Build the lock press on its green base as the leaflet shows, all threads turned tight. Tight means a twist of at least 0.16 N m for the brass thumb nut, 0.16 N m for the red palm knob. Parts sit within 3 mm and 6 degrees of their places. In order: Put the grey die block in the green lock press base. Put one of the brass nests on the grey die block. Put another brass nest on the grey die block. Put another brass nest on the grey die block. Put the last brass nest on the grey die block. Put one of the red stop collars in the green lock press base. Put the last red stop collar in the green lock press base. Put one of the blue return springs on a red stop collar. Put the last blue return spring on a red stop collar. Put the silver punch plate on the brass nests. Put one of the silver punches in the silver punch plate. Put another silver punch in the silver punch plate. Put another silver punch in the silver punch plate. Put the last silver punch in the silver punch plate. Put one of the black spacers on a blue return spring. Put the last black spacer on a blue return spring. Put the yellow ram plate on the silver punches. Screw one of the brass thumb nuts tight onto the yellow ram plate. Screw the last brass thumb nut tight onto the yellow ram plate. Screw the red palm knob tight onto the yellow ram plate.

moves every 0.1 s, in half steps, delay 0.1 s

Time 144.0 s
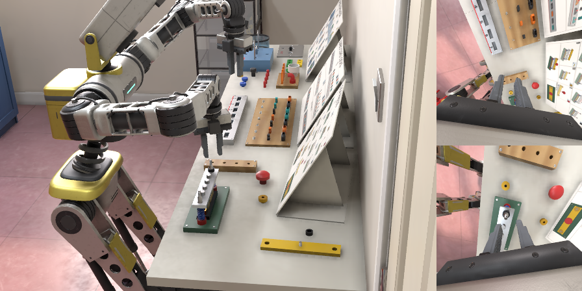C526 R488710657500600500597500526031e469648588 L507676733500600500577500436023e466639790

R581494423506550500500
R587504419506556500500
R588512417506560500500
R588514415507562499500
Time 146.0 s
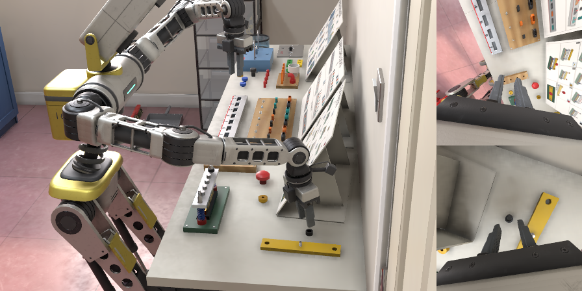C526 R549735603516599506535500406036e470667588 L507676733500600500577500436023e466639790

R509538504
R509544506
R505538504
R504524502501502498500
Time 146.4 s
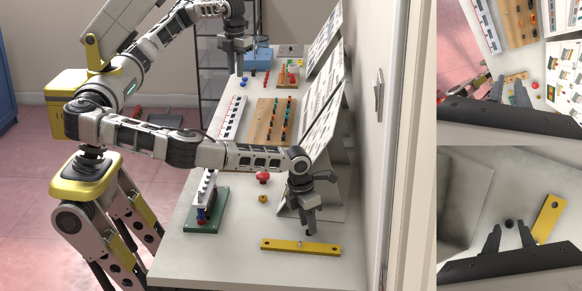C526 R550742603516599506535500406036e472671592 L507676733500600500577500436023e466639790

R502510501
R502502501500500500500
hold
hold
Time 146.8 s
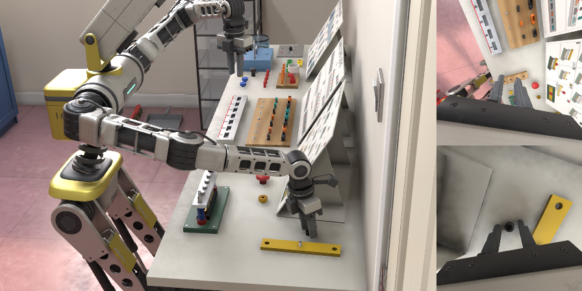C526 R551745603516598506535500406036e472673593 L507676733500600500577500436023e466639790

R498500499500500500464
hold
hold
hold
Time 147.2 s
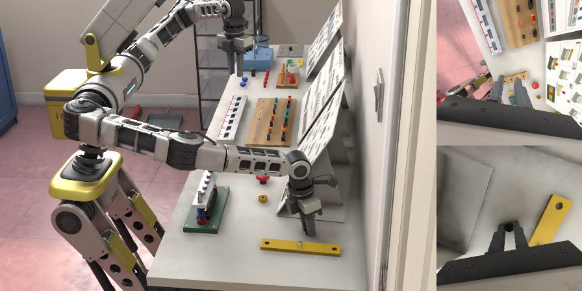C526 R551745603516598506535500406018e472673593 L507676733500600500577500436023e466639790

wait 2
R500488500
R499476502500498500500
R490468503500490500500
R479464504500480500500
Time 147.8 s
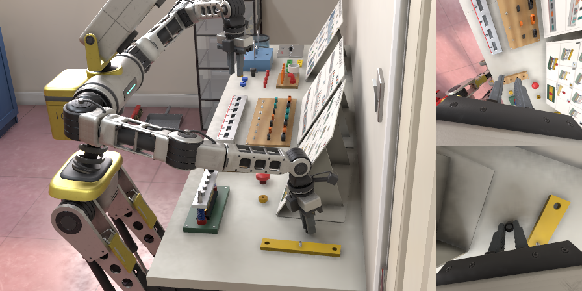C526 R551742604516598506535500406018e472672592 L507676733500600500577500436023e466639790

R463462507500468500500
R446462511500458500500
R435462512502452501500
R431464515502446501500
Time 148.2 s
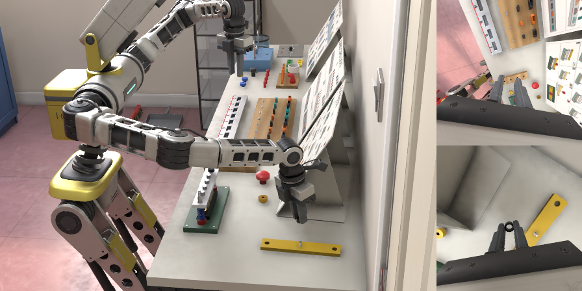C526 R543734605515598509555499417018e466666581 L507676733500600500577500436023e466639790

R427462516499440502500e461474452
R422462516499434502500e459474457
R422460516501432503500e461476463
R422460516501432503500
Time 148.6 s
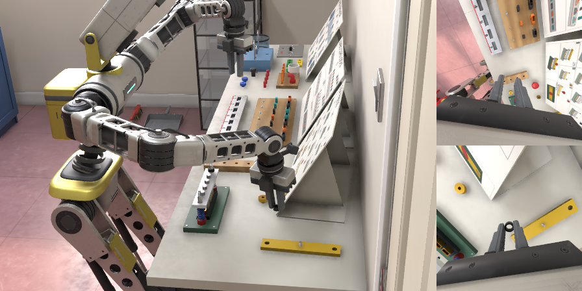C526 R527726608510598514586499449018e457661570 L507676733500600500577500436023e466639790

R422462516499430502500
R422460516499430502500
R421462513501430503500
R421460513501430503500
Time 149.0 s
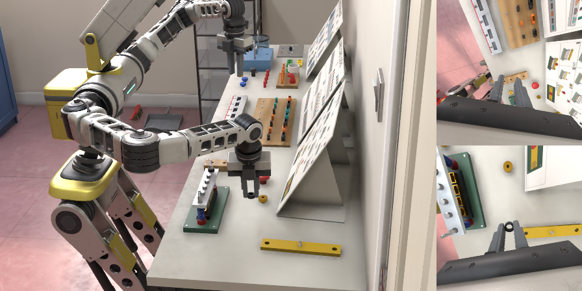C526 R510717612501599517600499498018e450657563 L507676733500600500577500436023e466639790

R419462515499430502500
R416462516500432500500
R417468514501438503500
R419478513501444503500e475490488
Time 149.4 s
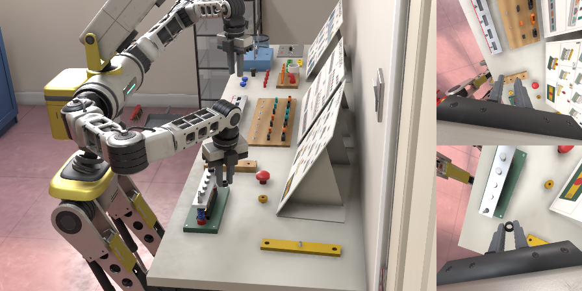C526 R492709615493599515588499548018e443655558 L507676733500600500577500436023e466639790

R435498510499454502500e480494490
R456516508499468502500
R477522504501482503500
R493522501502492501500
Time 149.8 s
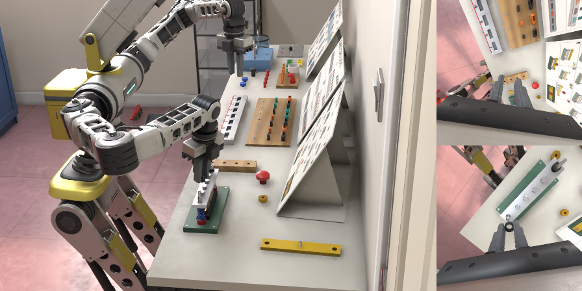C526 R478708617488599511567500574018e438654556 L507676733500600500577500436023e466639790

R499520502500496500500
R500516500
R500510500
hold
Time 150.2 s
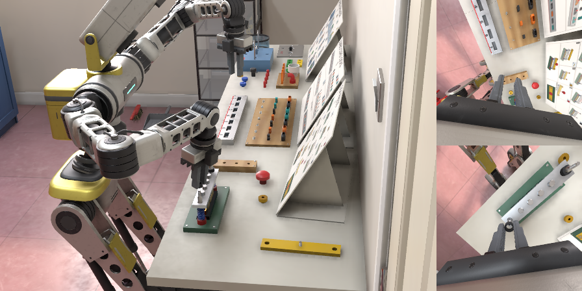C526 R477711617487598511564500577018e438656556 L507676733500600500577500436023e466639790

hold
hold
R501506498
R499512497
R499518497
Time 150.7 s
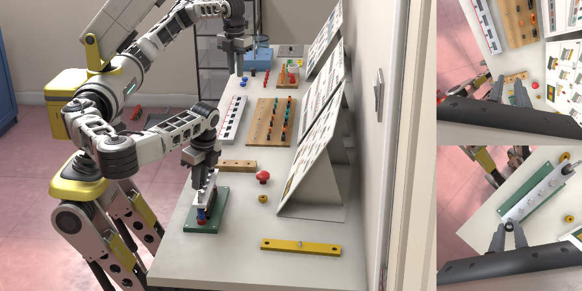C526 R477713617487598511564500577018e438656556 L507676733500600500577500436023e466639790

R500520500
R502520501
R500520500
R500518500
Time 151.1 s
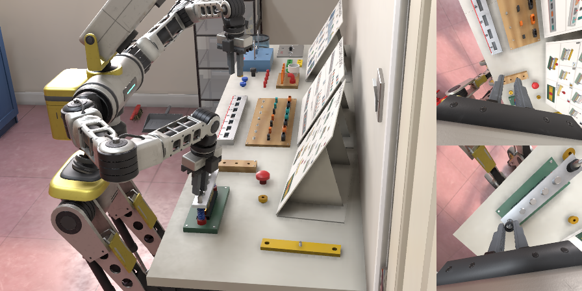C526 R477717617486598511564500577018e438658556 L507676733500600500577500436023e466639790

R500516500
R500518500
R501522498
R501520498
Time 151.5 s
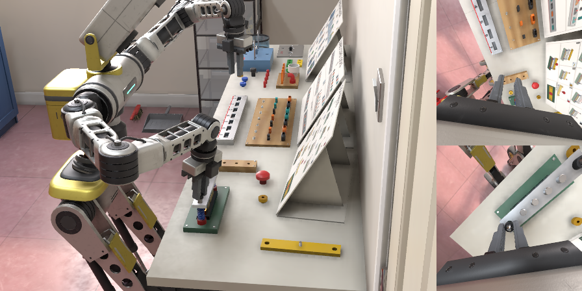C526 R477721617486598511564500577018e438660556 L507676733500600500577500436023e466639790

R501514498
hold
hold
R500500500500500500513
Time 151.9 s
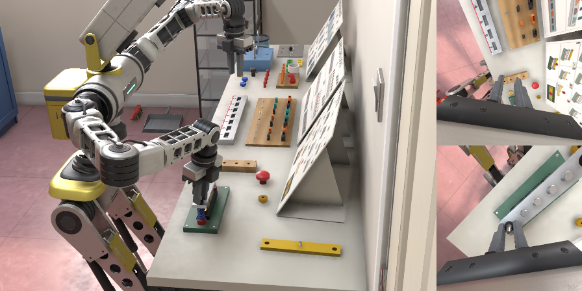C526 R477724617487598511564500577018e439661556 L507676733500600500577500436023e466639790

R500498500
R500484500
R500468500
R500456500
R502454501500502500500
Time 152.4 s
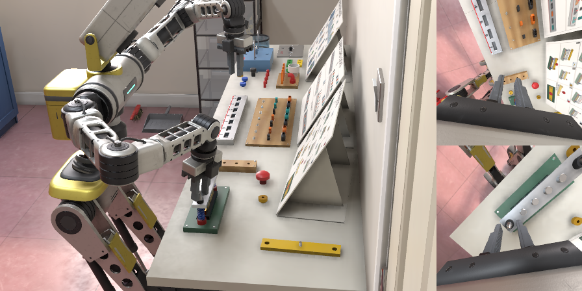C526 R477720617487598511564500577031e438660556 L507676733500600500577500436023e466639790

R507458499500512500500e496480498
R516466493500526500500e494482498
R536472485500542500500e496484498
R557480476500556500525
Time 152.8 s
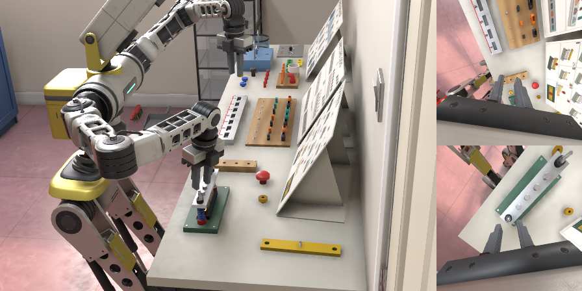C526 R480711616489599513574500568031e438656555 L507676733500600500577500436023e466639790

R566490471500564500500
R568498469500566500500
R566504471500568500500
R563506472500568500500
